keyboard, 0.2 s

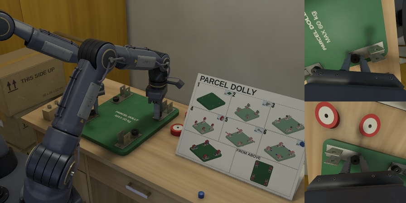R 12 754 1216, 0 100 0, -28 0 -96, 25. L -253 753 1236, 0 100 0, -88 0 -47, 26. Base. Camera 1550, -1 50 87, 100 2 0

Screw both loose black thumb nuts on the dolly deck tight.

R> e22 x4 L> e22 x6
